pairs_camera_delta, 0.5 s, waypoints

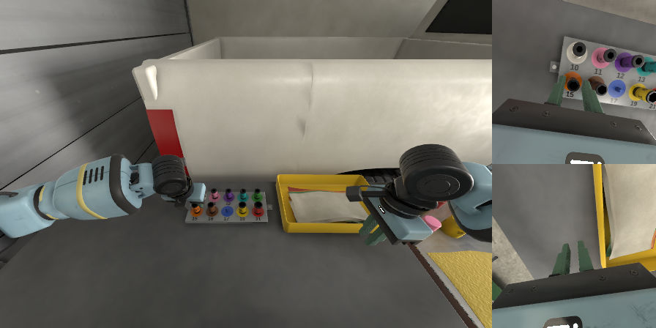R 295 173 396, 0 77 64, 0 -64 77, 15. L -173 134 554, 2 52 85, 100 3 -4, 32. Base. Head 0 40. Camera 515, 0 -77 -64

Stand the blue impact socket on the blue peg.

R: position x=+0 y=+0 z=+0 | L: position x=+0 y=-18 z=-16 rotation rx=-0.1 ry=+0.0 rz=+0.0 | base forward=+0 left=+0 turn_left=+0.0 | head pan=-0.1 tilt=+0.0
